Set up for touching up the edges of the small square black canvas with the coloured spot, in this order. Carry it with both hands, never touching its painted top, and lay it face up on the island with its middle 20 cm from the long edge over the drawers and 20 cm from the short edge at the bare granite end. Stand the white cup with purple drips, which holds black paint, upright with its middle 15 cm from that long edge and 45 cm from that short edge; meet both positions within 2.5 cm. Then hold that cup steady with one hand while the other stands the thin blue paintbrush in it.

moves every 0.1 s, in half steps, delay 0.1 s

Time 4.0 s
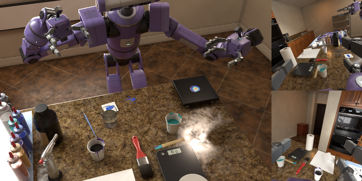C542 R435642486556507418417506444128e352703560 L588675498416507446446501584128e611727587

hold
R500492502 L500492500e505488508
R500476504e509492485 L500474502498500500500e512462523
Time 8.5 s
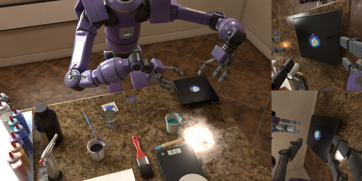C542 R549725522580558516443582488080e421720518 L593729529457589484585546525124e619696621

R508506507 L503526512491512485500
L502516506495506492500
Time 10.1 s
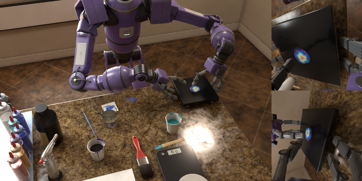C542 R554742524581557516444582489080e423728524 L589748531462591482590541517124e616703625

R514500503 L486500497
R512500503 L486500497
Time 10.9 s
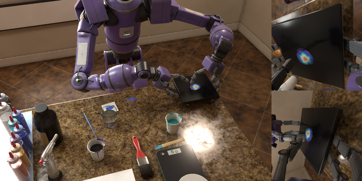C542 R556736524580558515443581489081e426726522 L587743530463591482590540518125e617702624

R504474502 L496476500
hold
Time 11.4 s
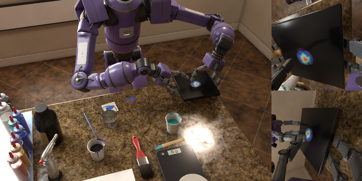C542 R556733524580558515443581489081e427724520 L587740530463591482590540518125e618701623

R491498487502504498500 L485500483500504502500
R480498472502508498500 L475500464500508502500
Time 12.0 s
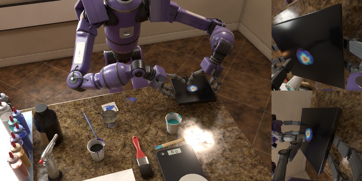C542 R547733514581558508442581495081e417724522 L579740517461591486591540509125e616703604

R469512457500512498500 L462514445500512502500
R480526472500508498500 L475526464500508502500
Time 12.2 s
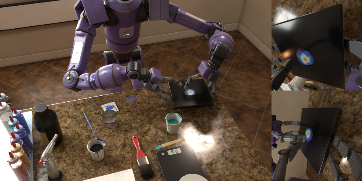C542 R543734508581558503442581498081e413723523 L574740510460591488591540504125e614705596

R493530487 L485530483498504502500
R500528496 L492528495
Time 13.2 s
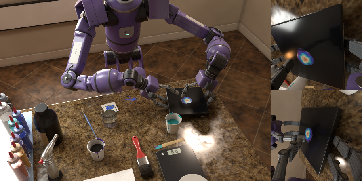C542 R541742506581558502442581499081e411726526 L572748506460591489591541502125e612708595

R478488500e474488500 L522494502
R478470500 L524478502
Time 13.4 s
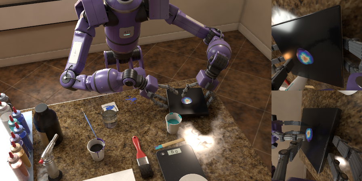C542 R538741506582558501442582499080e409725526 L574748506459591489591541502124e612709595

R486448501 L516460499
R480426498498498502500 L506432494502498500500
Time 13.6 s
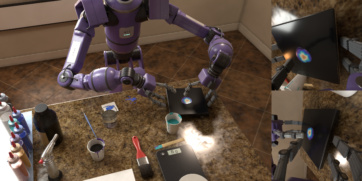C542 R537735506582557501443582499080e407723525 L576743506459591488591541502124e613706595

R462422495497496508460 L493420491504494504500
R435438489497492516460 L466432477507486509500
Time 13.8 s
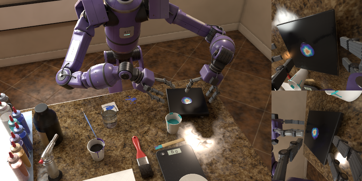C542 R533726505580560501440580498080e405717522 L576734505458590489591542504124e614703592

R409466485496490522460 L441458465513478515470
R395482482494488524460 L429474458517474517500
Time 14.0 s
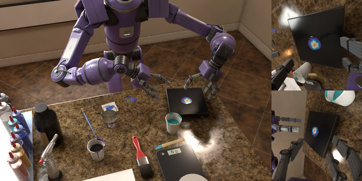C542 R523722504575566503434575494063e399710520 L569729502455588489587546514124e612702587

R395484484494488526469 L429482456517472517500
R395486484494488526500 L427484458515472519500e468522449
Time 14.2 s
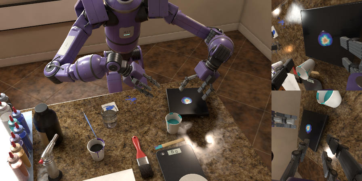C542 R512720502569573504428569489040e392703520 L561727497450586491582550526120e609703580

R393490484494488526500 L429484460515472519500
R393496484494488528500 L429486458515472519500
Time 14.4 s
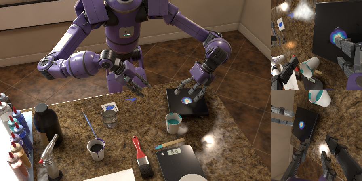C542 R500719500561579505422561485036e386697522 L553726493445583490575554538094e605706575

R393500484494488528500 L429486458515472517500
R391504481496488528500 L429490458515472517500
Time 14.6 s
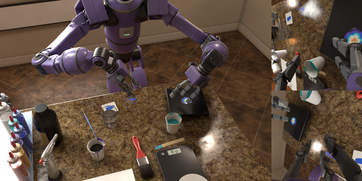C542 R488719499553585505417553480032e380691524 L545724488441580489566556549094e602707570

R391508481496488528500 L429490458513472517500
R393512484494488526500 L429492458513472519500
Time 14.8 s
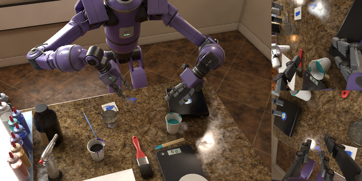C542 R477719497544590506414544475032e375686527 L537723483437577487557557559094e598709566

R393514484494488526500 L431494458515472519500
R393516482494488528500 L429498458515472517500e458522469
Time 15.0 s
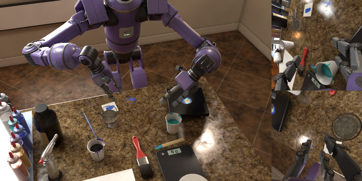C542 R465721495535593505411535470032e371681531 L530722479433573484546557568094e594711563

R393518482494488528500 L429498458515474517500e456524470
R393520484494488528500 L429500458515472519500
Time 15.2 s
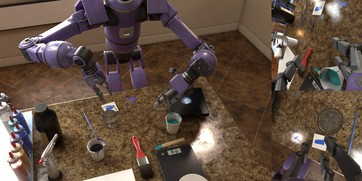C542 R453723493525597504410525465032e367677534 L522722474430569482535555575094e589713559

R393522484494488526500 L431502458515472519500
R399522484494490526500 L431502458513472517500
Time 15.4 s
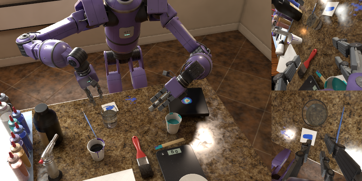C542 R441725491516599503409516461032e363673538 L514723469428565478523553582094e584715556

R405520484494490524500 L429504458513472517500
R425516488496492520500 L429506456515472517500
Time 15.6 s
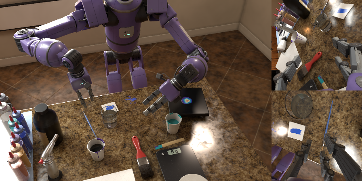C542 R431727490507600501410507457032e361670542 L506723465426562474510549586094e580717554

R446512492497494514500 L431506458515472517500
R472508496497496508500 L431508458515472519500e447522484
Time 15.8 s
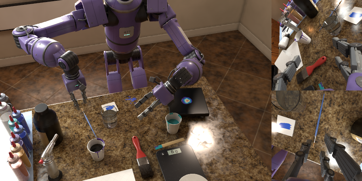C542 R424729489502600501411502455032e360668544 L498724460425559470498544590094e575718551

L431508458515472519500e443522483
L431510456515472517500e445518484
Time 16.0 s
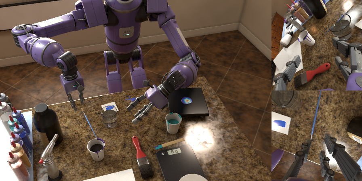C542 R423729489500600500411500454032e359667544 L490724456424555465485538592094e568721549

L431512456515470517500e445516484
L431512458515470517500e443514485
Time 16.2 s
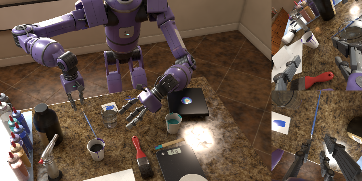C542 R423729489500600500411500454032e359667544 L482726451425553460473530591094e562722547

L431510458513472517500e439512487
L433512459513472517500e439510487
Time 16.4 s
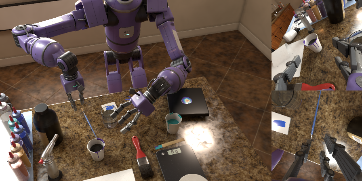C542 R424729489500600500411500454032e360667544 L475727446426550455462523589094e555723545

R500500500 L439514461513474515500e441508487
L452510468511480511500
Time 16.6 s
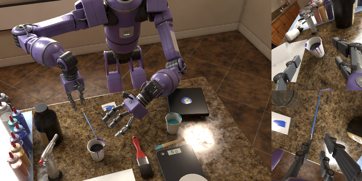C542 R424729489500600500411500454032e360667544 L468728442427548451452516586094e548724544

L466506479507484509500
L483504491
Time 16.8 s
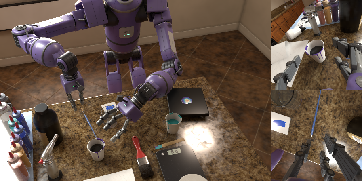C542 R423729488500600500411500454032e360667544 L463729439429547448446511584094e544724543

L496504498
hold
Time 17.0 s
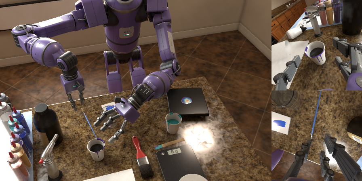C542 R423729489500600500411500454032e360667544 L463729439429547448445511583094e544724543

hold
hold
hold
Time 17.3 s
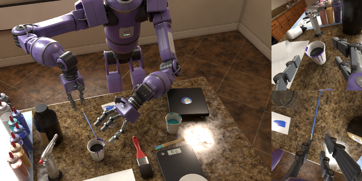C542 R423729489500600500411500454032e359667544 L463729439429547447446511583094e544724543

L492512493
L485526485
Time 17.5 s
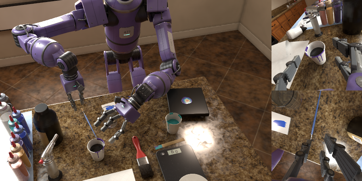C542 R424729489500600500411500454032e359667544 L462730438429547447446511583094e543724543

L476538476
L470542472
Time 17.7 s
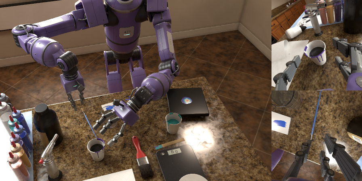C542 R424729489500600500411500454032e360667544 L460734436429547448446511583094e540724542

L470540476
L473534480
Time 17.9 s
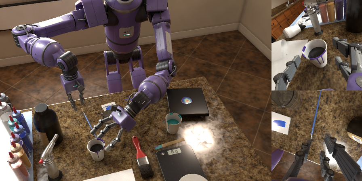C542 R423729489500600500411500454032e360667544 L456739433429547448446511583094e536722541

L475528480
L473524480
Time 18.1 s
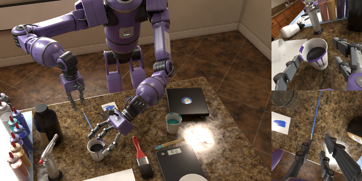C542 R424729489500600500411500454032e360667544 L454742431429547448446511583094e533721539

L475522482
L479518484
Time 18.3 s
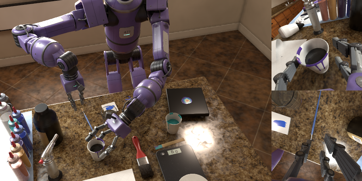C542 R423729489500600500411500454032e360667544 L451745429429547448446511583094e529719538

L489510491
hold
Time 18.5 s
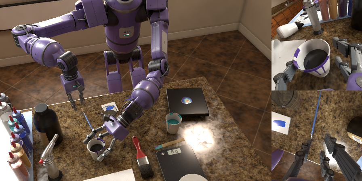C542 R423729489500600500411500454032e360667544 L449746427429547448446511583094e527717537

hold
L500502500500500500467
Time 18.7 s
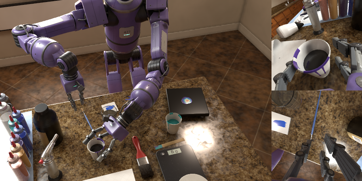C542 R424729489500600500411500454032e360667544 L449746428429547447446511583094e527717537

hold
hold
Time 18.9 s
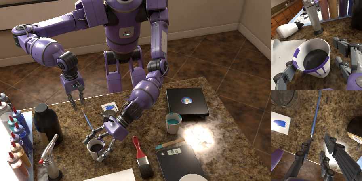C542 R423729489500600500411500454032e360667544 L449746427429547448446511583091e527717537

hold
hold
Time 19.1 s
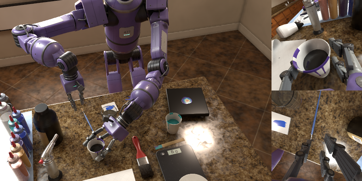C542 R423729489500600500411500454032e360667544 L449746427429547448446511583064e527717537

hold
L500498500
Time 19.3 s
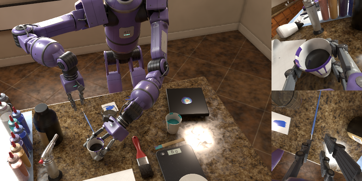C542 R424729489500600500411500454032e360667544 L449746427429547448446511583063e527717537

L500488500
L500476500
